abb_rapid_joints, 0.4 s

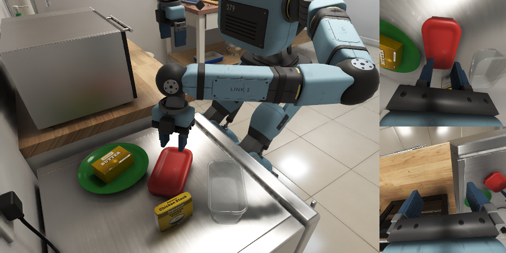R joints 97 7 -84 93 -82 96 -93, 504 81 1117, 0 0 -100, 0 100 0, 94. L joints 74 50 -74 86 76 -90 73, 680 390 958, 8 3 -100, -63 78 -3, 39. Torso joints 273. Camera 886 834 1376, -40 -69 -60, -85 52 -3
T_ROB_R: MoveAbsJ [97.2,6.8,-84.1,93.2,-82.4,96.3,-92.7], vmax, fine, tool0;
T_ROB_R: g_MoveTo 94.0;
T_ROB_L: MoveAbsJ [73.6,50.0,-73.7,86.0,75.5,-90.1,73.0], vmax, fine, tool0;
T_ROB_L: g_MoveTo 38.7;
Set_torso [272.5];

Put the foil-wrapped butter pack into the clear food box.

T_ROB_R: MoveAbsJ [97.3,6.8,-84.1,93.2,-82.3,96.3,-92.7], vmax, fine, tool0;
T_ROB_L: MoveAbsJ [76.9,39.3,-77.3,79.5,67.8,-85.2,65.5], vmax, fine, tool0;
T_ROB_L: g_MoveTo 78.6;
